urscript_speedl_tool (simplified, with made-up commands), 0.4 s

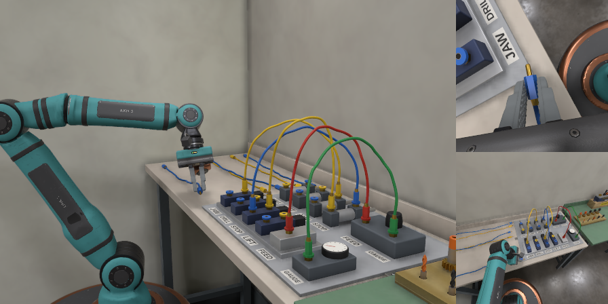R -97 390 1296, 14 91 -40, -99 10 -12, 15. Camera 453, 0 21 98, 100 2 0

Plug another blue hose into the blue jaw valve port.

speedl(in_tool([0.034, -0.043, -0.050, 0.38, -0.69, 0.97]), a=5)
rq_move(255)
